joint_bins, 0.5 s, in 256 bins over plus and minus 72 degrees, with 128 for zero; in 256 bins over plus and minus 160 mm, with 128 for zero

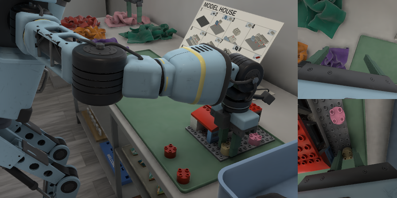R joints 104 81 -85 79 89 -82 -4, 447 -620 31, 0 0 -100, 2 -100 0, 30. L joints 135 40 -103 87 104 -89 46, 564 241 162, 0 0 -100, 0 -100 0, 110. Torso joints 402. Base. Camera 21 -1035 490, 38 78 -50, 90 -44 0

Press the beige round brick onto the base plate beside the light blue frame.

126 127 128 127 128 130 128 0 128 128 128 127 128 128 128 255 128 128 128 128
